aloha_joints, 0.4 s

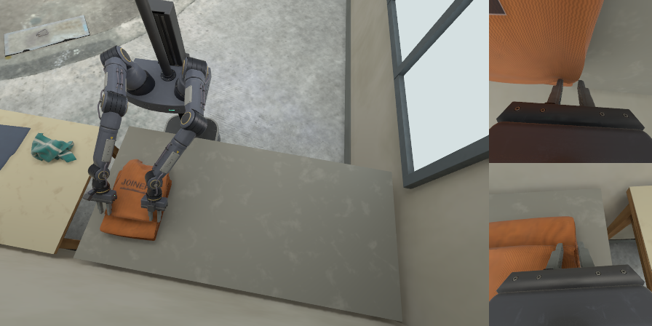R joints -26 86 -56 55 -113 -19 -32, 774 -138 882, 66 -2 -75, -1 -100 2, 29. L joints 9 79 32 54 -97 34 -122, 776 111 884, 66 -3 -75, 2 100 -3, 28. Torso joints 591. Base. Camera 913 522 2069, -38 -1 -92, -12 99 4
[0.154, 1.384, 0.565, 0.940, -1.689, 0.587, -2.134, 0.26, -0.446, 1.505, -0.982, 0.968, -1.964, -0.339, -0.559, 0.26, 0.591, 0.000, 0.000, 0.000]

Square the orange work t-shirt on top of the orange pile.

[0.155, 1.386, 0.565, 0.939, -1.687, 0.587, -2.136, 0.21, -0.446, 1.513, -1.000, 0.958, -1.974, -0.356, -0.538, 0.21, 0.591, 0.000, 0.000, 0.000]
